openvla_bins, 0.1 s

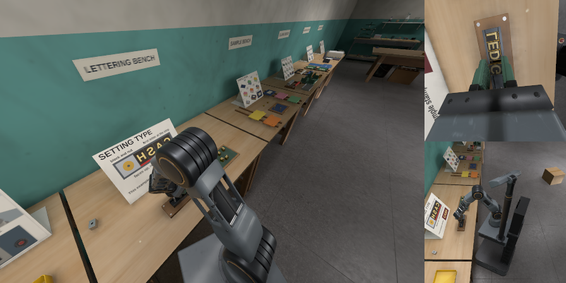R -147 236 720, 35 38 86, 75 44 -50, 24. Base. Camera 731, 0 -75 -66

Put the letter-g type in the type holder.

128 130 131 128 128 128 42 128 128 128
